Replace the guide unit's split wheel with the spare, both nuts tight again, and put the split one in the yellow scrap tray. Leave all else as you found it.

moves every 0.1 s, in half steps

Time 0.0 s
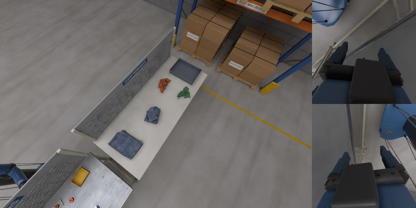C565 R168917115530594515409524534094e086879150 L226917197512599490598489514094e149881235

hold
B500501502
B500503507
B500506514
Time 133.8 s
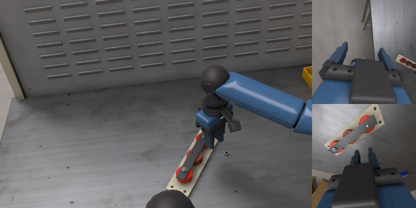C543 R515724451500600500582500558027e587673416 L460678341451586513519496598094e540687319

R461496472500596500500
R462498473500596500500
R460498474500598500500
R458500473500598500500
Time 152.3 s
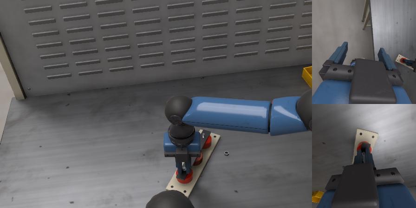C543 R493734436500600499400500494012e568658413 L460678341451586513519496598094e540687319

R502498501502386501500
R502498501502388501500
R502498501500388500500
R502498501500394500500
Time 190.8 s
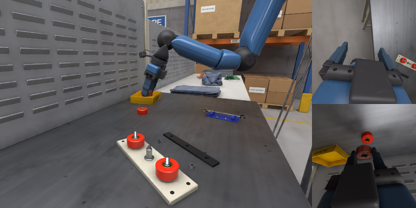C516 R493540428466593516459501409047e591503420 L577494243465586463423496564094e634504303

R494498604504524503500
R494498604504522503500
R494498604504522503500
R492498604504522503500
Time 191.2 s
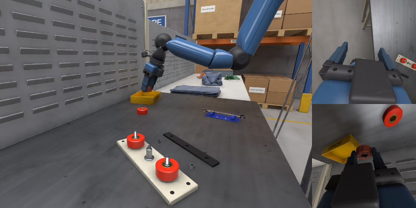C516 R492540451468592523444501417047e588502425 L577494243465586463423496564094e634504303

R492498602501520504500
R495500600501518504500
R495508596504518503500
R495516586504516503500
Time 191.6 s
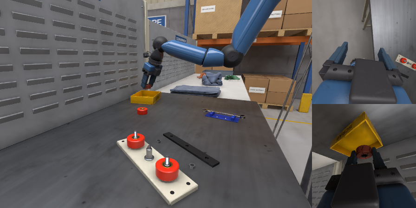C516 R490541474469591529432501426047e583500432 L577494244465586463423496564094e634504303

R497524558502510502500
R498524528502506502500 L500500500
R499516508
R500504500
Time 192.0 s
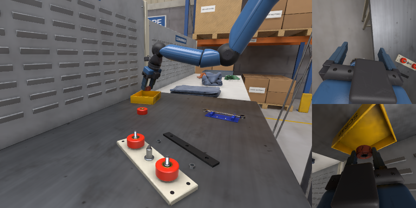C516 R489546483470590532428501430047e581498435 L577494244465586463423496564094e634504303

hold
hold
R501514496
R501532494
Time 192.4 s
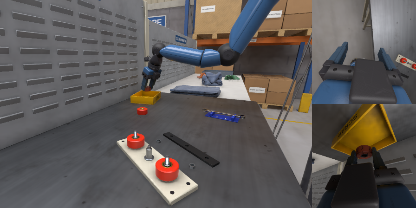C516 R490547482470590532428501430047e582499434 L577494244465586463423496564094e634504303

R501546494
R501552496
R502542500
R502526500
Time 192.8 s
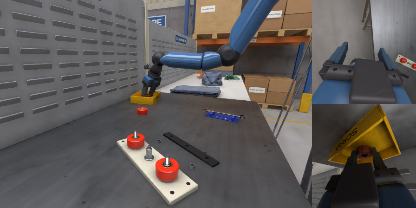C516 R490557482470590532428501430047e582499434 L577494244465586463423496564094e634504303

R502512500
hold
hold
R500500500500500500515
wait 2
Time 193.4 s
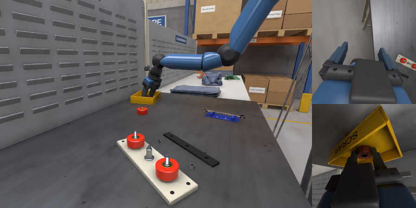C516 R490559482470590532428500430047e582499434 L577494243465586463423496564094e634504303

hold
hold
hold
R500496500
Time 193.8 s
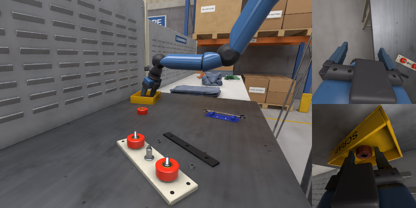C516 R490559482470590532428500430062e582499434 L577494244465586463423496564094e634504303

R500480500
R500460498
R501442492500498500500
R499434480500494500506
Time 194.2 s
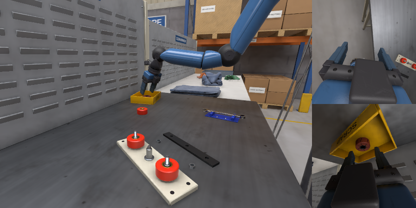C516 R490549480469590531429500429062e582499434 L577494244465586463423496564094e634504303

R497446451498488500500
R496464420498484498500
R497482400500480498500
R496494392498478498500
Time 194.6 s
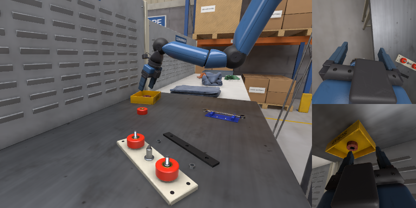C516 R489542462466590527439501421068e585501429 L577494244465586463423496564094e634504303

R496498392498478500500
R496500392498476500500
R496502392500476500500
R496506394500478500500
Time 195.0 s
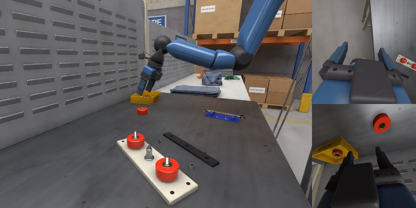C516 R488542438462590520454501411068e589502423 L577494244465586463423496564094e634504303

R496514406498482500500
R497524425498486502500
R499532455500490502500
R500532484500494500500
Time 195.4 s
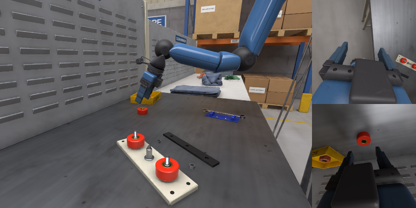C516 R488548424460590517463501407068e591503419 L577494243465586463423496564094e634504303

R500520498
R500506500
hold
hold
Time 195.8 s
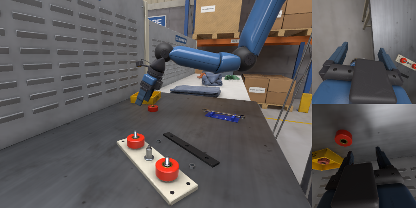C516 R488550424460590516463500407068e591503419 L577494244465586463423496564094e634504303

hold
hold
hold
R511500510500502500500
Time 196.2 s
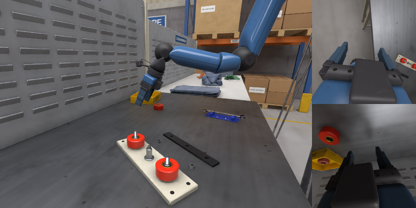C516 R488550424460590516463500407068e591503419 L577494243465586463423496564094e634504303

R525500522500504500500
R541500535500508500500
R554498547498512500500
R557498549498514498500
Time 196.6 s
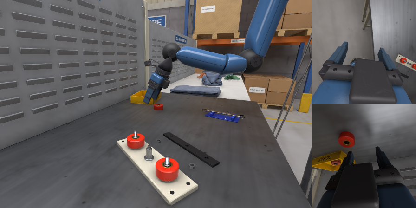C516 R498550432462591518457500410068e599505421 L577494243465586463423496564094e634504303

R556500547500514498500
R541500537502510500500
R527500524500506500500
R512500512
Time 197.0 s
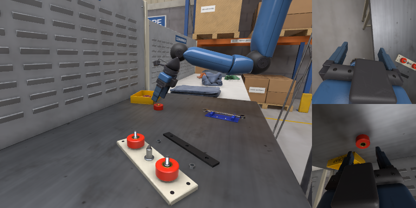C516 R506550440463591520451500413068e607506422 L577494244465586463423496564094e634504303

R504500503
hold
hold
R500512498
R498524498
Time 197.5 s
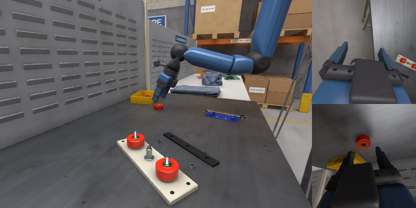C516 R506551439464591520451500413068e607506422 L577494244465586463423496564094e634504303

R498534500
R500538500
R502532500
R500522500
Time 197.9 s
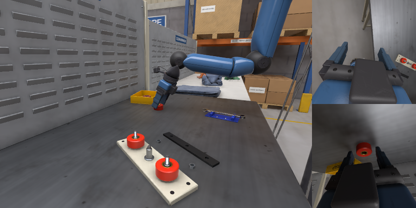C516 R506558439464591521451500413068e607506422 L577494244465586463423496564094e634504303

R500510500
R500502498
hold
R500500500500500500460
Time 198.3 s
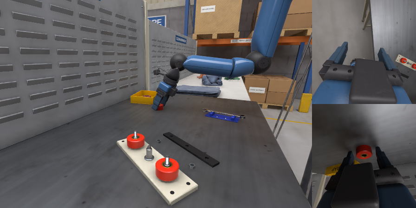C516 R506560439464591521451500413068e607506422 L577494244465586463423496564094e634504303

R500500500500500500460
R500500500500500500460
R500500500500500500460
R502498500500500500460
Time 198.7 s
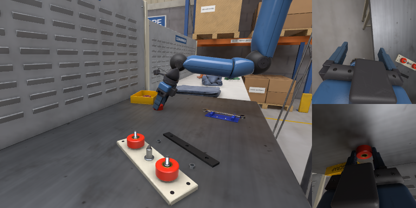C516 R506560439464591521451500413047e607506422 L577494244465586463423496564094e634504303

R502498500500500500490
R500500500500500500490
R500500500500500500490
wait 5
R500480500
R498460498
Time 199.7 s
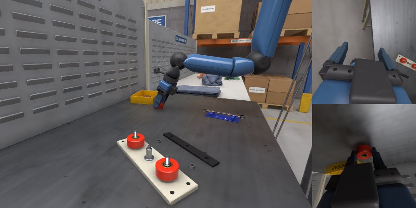C516 R506557439464591521451500413047e607506422 L577494244465586463423496564094e634504303

R498436490500494498500
R498422475500488498500
R498430447500484498500
R496448422498482498500
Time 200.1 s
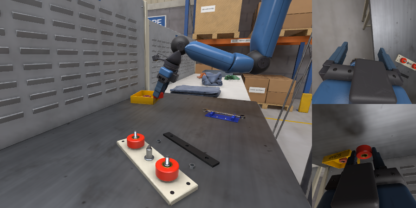C516 R506542430463591517460501409047e606506421 L577494244465586463423496564094e634504303

R492470406498480498500
R491488398498480498500
R492498394498478498500
R492500394498476498500
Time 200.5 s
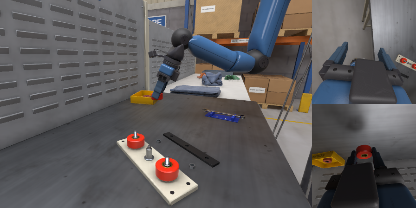C516 R504540408462592511475501403047e603505418 L577494243465586463423496564094e634504303

R492500394498476500500
R494500394498476500500
R492498394498476500500
R492500394498476500500
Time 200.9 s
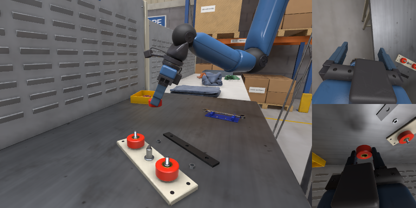C516 R502540384461592503493500400047e597504413 L577494244465586463423496564094e634504303

R494500394498476500500
R494500396500476502500
R492498396500476502500
R494498394498478502500
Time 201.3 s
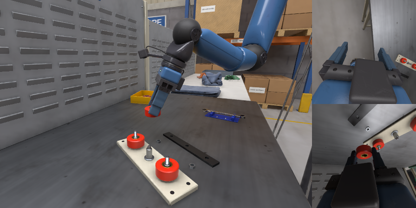C516 R501540360461592496511500401047e591502406 L577494244465586463423496564094e634504303

R494500394498478502500
R493502398499480504500
R494510406499482504500
R494520418498486502500
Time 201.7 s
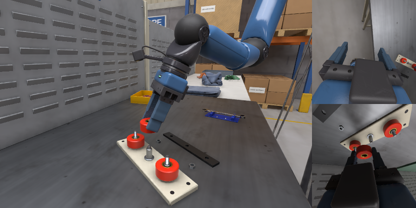C516 R500542338460591490526501403047e585497396 L577494243465586463423496564094e634504303

R496526449498490502500
R499528480
R501518496
R500504500500498500500
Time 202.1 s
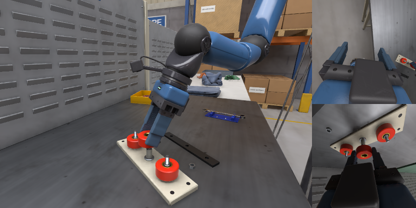C516 R499547333460591488529500404047e583495392 L577494243465586463423496564094e634504303

hold
hold
R502514502
R504526503
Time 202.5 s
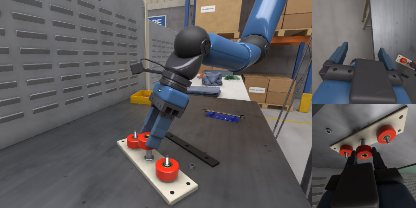C516 R500549333460591488529500404047e583495392 L577494243465586463423496564094e634504303

R504532503
R500532500
R500526500
R500518500
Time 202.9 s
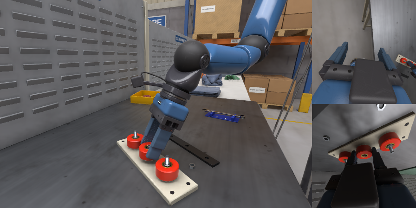C516 R500555333460591488529500404047e583495392 L577494244465586463423496564094e634504303

hold
hold
R502500502500500500511
hold
hold
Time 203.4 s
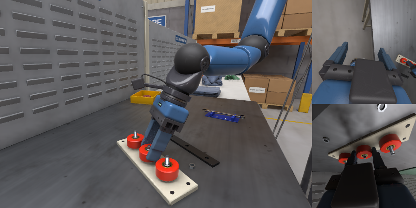C516 R500556333460591488529500404050e584496393 L577494243465586463423496564094e634504303

hold
R500500500
hold
R500496498
R500484500
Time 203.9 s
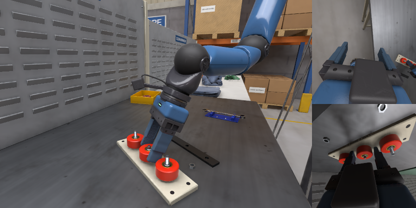C516 R500556333460591488529500404058e584496393 L577494244465586463423496564094e634504303

R500468500498504498500
R505452505495516493500
R515442510492530487483
R535450524487546478500
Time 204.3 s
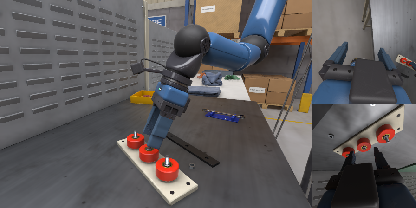C516 R501546334464592489517495402058e583496393 L577494243465586463423496564094e634504303

R551464534486562472500
R562482542488572470500
R568498545491576468500
R568512547493578469500
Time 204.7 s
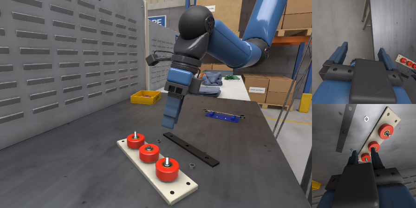C516 R514541343480598494464487407041e586498396 L577494243465586463423496564094e634504303

R564526544496576471500
R552542532500568474500
R535554522503558478500
R519548511504536486500
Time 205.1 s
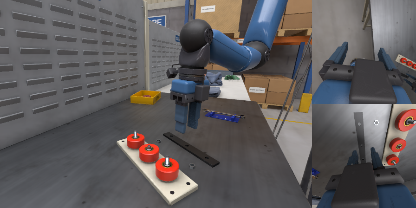C516 R525550350498600499421498438041e589500400 L577494244465586463423496564094e634504303

R505534505501514494500
R500518500500504498500
hold
hold
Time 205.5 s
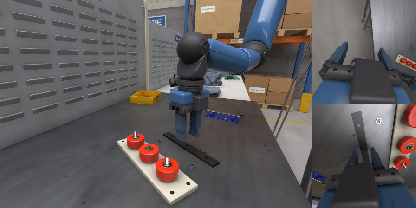C516 R526555351501600500417501444041e589500400 L577494243465586463423496564094e634504303

hold
hold
R502510502
R502522502
R502526500
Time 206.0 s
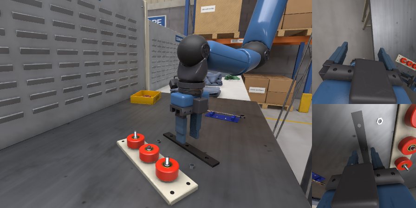C516 R526557351501600500417501444041e589500400 L577494243465586463423496564094e634504303

R502524500
R500522500
R500516500
R500508500
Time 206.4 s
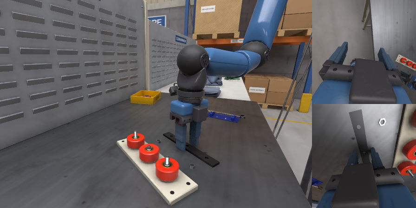C516 R526562351501600500417501444041e589500400 L577494244465586463423496564094e634504303

hold
hold
R500498500500500500460
hold
R500500500
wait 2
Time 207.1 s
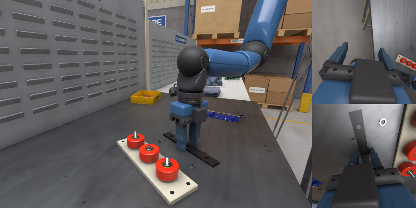C516 R526562351501600500417501444030e589500400 L577494243465586463423496564094e634504303

hold
hold
hold
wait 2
R500480500
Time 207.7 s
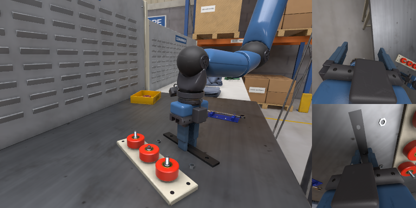C516 R526562351501600500417501444025e589500400 L577494243465586463423496564094e634504303

R500458500
R498434498
R493418495
R474424482
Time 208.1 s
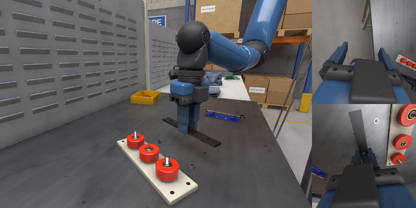C516 R525547350500600500417500444025e588499399 L577494244465586463423496564094e634504303

R452444468
R430468455
R419488447
R419500447
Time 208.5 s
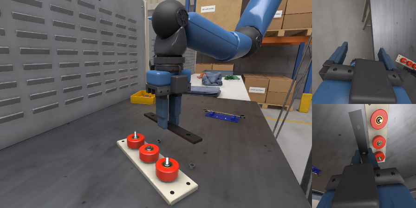C516 R509542339501600501417502444025e574490389 L577494243465586463423496564094e634504303

R428508453
R452516468
R476520484
R493512495
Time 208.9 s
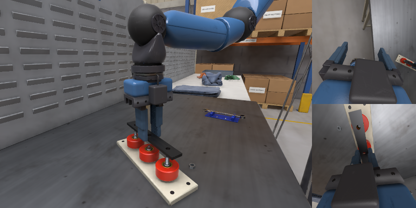C516 R500546333501600501417501444025e563478381 L577494243465586463423496564094e634504303

R498502500
hold
hold
R500504500
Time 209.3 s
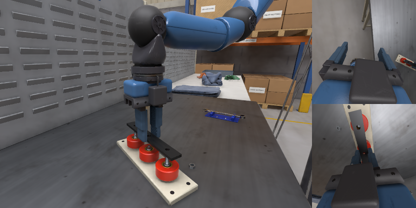C516 R500546333501600500417501444025e563478381 L577494244465586463423496564094e634504303

R500510498
R500512498
R502512500
R502512500
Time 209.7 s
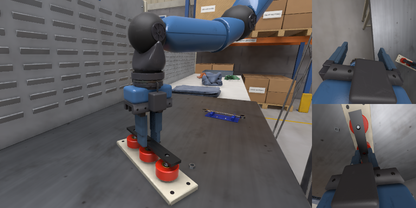C516 R500549333501600500417501444025e563477381 L577494243465586463423496564094e634504303

R502514500
R500512500
R500510500
R500504500
